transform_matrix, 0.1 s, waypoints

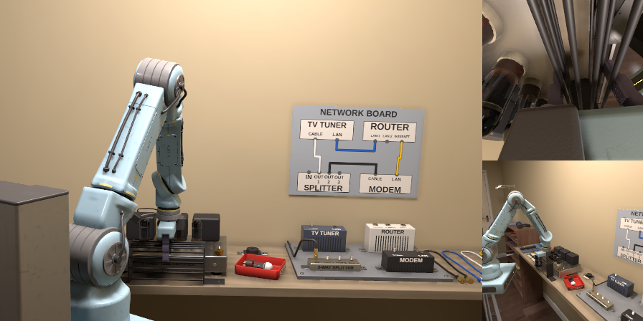R 454 101 81, -1 0 -100, -86 -50 0, 54. Base. Camera -660 -702 546, 88 46 -15, 47 -88 3
matrix: 0.504 -0.864 -0.005 0.454 -0.864 -0.504 0.002 0.101 -0.004 0.003 -1.000 0.081; gripper: 0.054
base: 0.000 0.000 0.000

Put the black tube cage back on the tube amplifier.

matrix: 0.511 -0.860 -0.007 0.454 -0.860 -0.511 0.001 0.101 -0.004 0.005 -1.000 0.089; gripper: 0.045
